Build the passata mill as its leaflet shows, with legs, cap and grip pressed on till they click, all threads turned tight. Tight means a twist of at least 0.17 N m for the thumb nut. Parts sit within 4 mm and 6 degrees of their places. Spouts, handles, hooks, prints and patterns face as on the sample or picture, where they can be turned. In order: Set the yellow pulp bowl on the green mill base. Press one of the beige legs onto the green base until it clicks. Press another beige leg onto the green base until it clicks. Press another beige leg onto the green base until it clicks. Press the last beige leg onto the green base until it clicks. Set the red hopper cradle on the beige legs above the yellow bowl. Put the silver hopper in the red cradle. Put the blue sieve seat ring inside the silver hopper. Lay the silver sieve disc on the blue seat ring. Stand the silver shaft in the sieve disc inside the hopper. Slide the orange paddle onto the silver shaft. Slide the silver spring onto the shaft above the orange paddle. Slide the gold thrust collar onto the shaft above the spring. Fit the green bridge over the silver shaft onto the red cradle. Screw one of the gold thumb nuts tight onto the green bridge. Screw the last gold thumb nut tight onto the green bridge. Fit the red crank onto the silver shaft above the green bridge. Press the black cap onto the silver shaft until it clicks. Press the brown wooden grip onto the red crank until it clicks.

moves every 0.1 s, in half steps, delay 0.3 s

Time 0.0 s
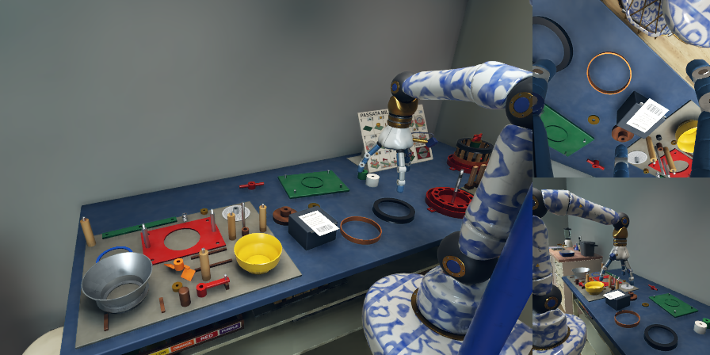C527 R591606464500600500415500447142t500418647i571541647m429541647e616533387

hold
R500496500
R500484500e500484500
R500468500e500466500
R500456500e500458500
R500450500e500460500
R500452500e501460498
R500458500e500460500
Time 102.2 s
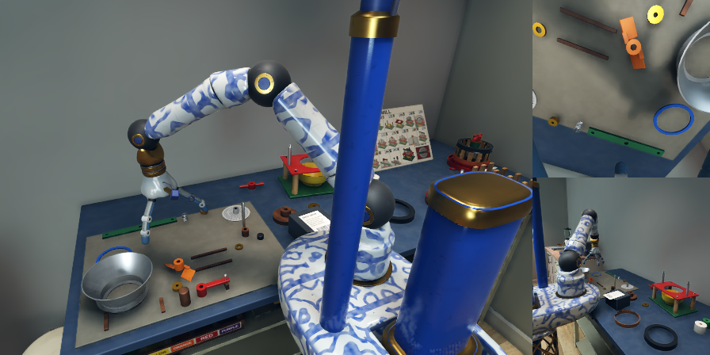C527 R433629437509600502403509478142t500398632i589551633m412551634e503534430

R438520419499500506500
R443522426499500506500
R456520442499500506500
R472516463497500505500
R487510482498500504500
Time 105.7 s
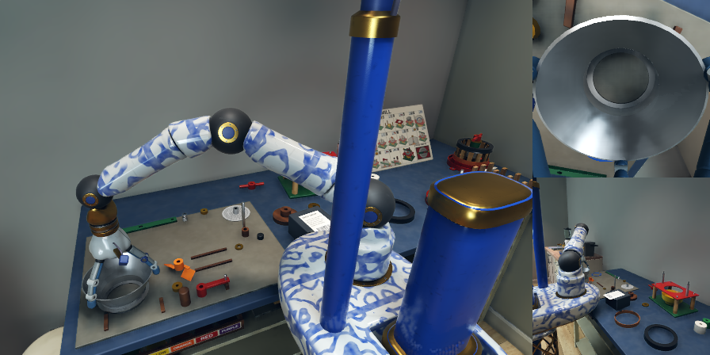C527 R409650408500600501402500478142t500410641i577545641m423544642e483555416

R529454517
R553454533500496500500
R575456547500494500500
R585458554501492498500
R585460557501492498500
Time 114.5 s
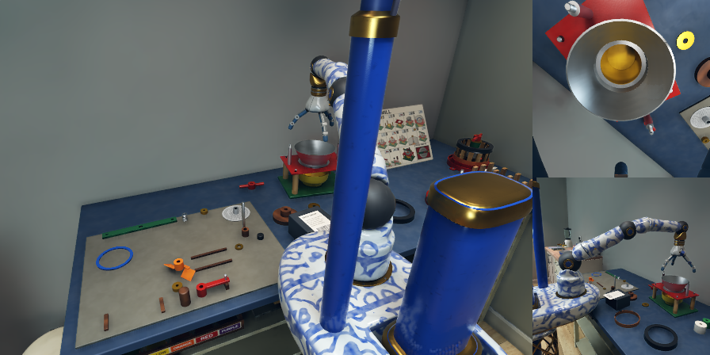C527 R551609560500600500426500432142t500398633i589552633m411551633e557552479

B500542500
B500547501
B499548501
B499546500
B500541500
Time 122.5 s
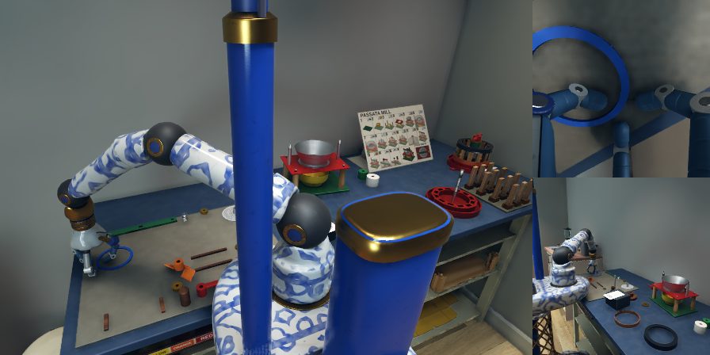C527 R378667435500600500427500432034t500475633i522512633m479512633e448565421

hold
Rt500505500i496498500m504498500
hold
Rt500505500
R503502499t500503500i496498500m504498500
Rt500503500i496498500m504498500
Ri496497500m504498500
R500502500t500503500i496497500m504498500
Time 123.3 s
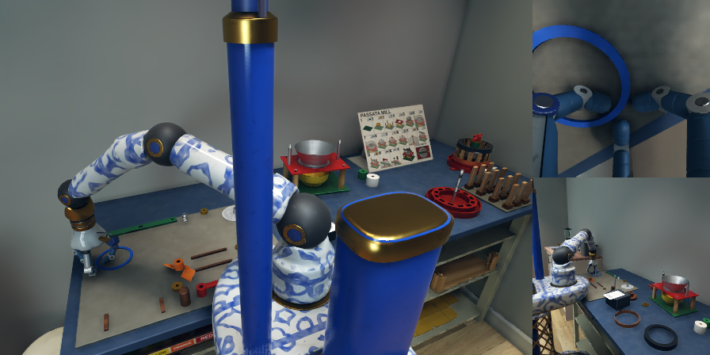C527 R378667436500600500427500432026t500480632i518511632m482511632e448565421

Rt500503500i496498500m504498500
Rt500503501i496498501m504498501
Rt500504501i496498501m504498501
Ri496498500m504497500
Rt500504500i496497500m504497500
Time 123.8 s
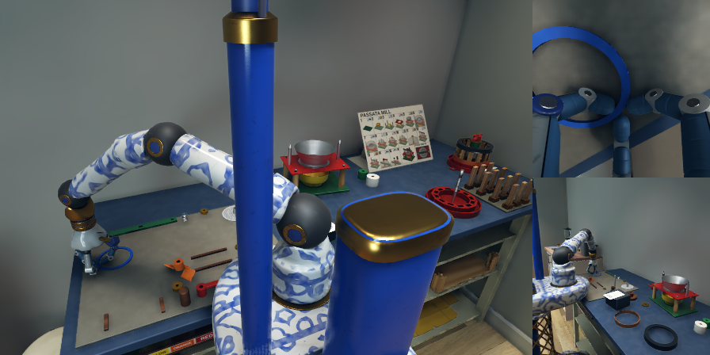C527 R378668435500600500427500432015t500484632i513507632m487508632e448565421

Rt500500499i499499499m501499499
Rt500502498i498498498m503497497
Rt500503497i497497496m505497496
Rt500504498i497497497
Rm504497497
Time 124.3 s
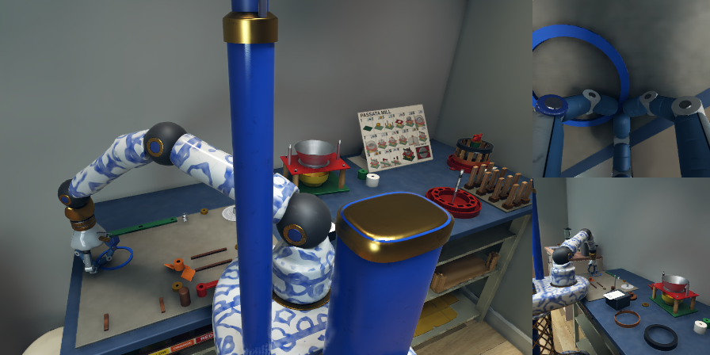C527 R378667435499600500427500432008t500487633i509506633m490506633e448564421

Ri498497498
R500498500
R501490498
R501482498e500488491
R502476501
R500466500
R500456500
R500456500
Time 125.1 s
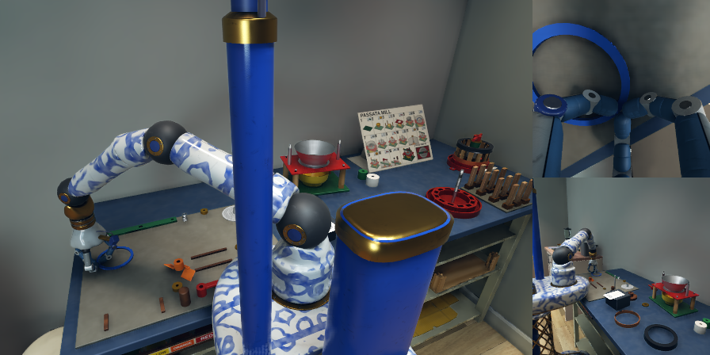C527 R378666435500600500427500432006t500487632i508506632m492506632e448563420

R500466500
R500480500
R500492500
hold
hold
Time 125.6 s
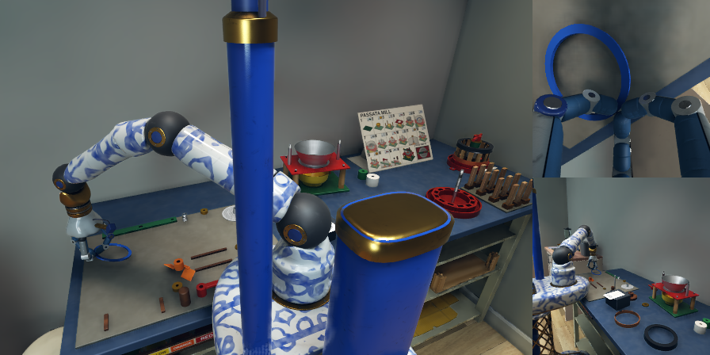C527 R378656435500600500427500432005t500487633i507505631m493505631e450558419

B500499500
B500493500
B500481500
R504498502 B500467500
B500456499
B500449499
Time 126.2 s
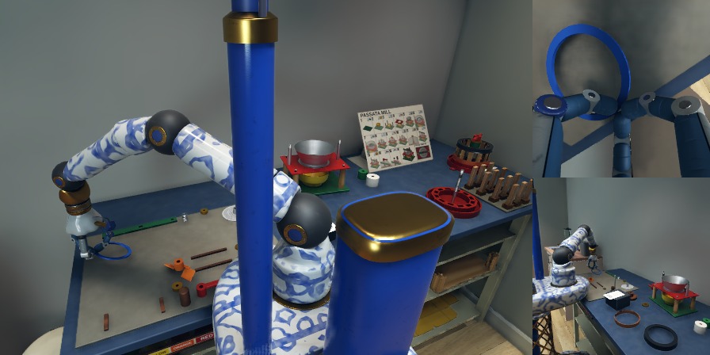C527 R379655436500600500427500432005t500487633i507505631m493505631e451557420

B501445500
B501444500
B500447499
B500453499
B500463500
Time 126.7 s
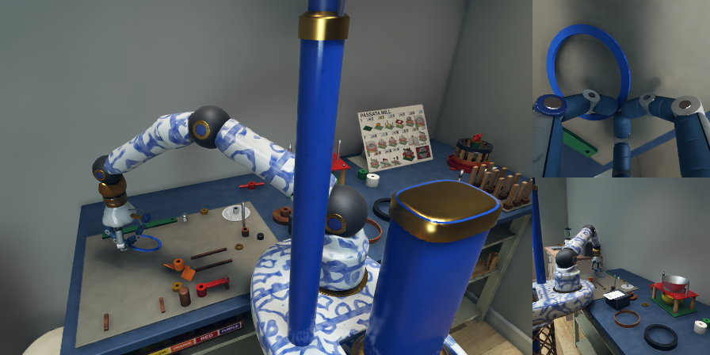C527 R402655446500600500426500432005t500487633i507505631m493505631e474557429

B500475500
B500488500
hold
hold
hold
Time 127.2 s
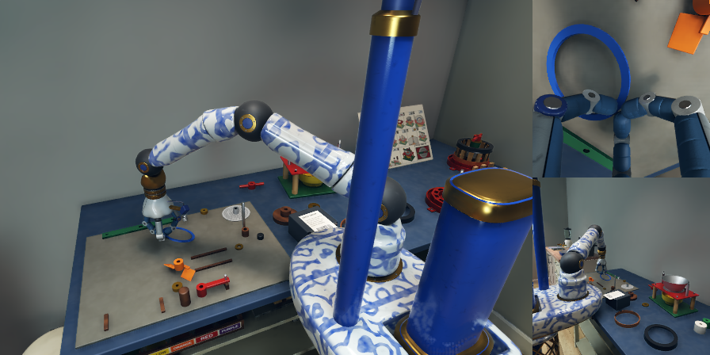C527 R424654455499600500426500432005t500487633i507505631m493505631e495557439

hold
hold
hold
R504494502
R508488506500502500500
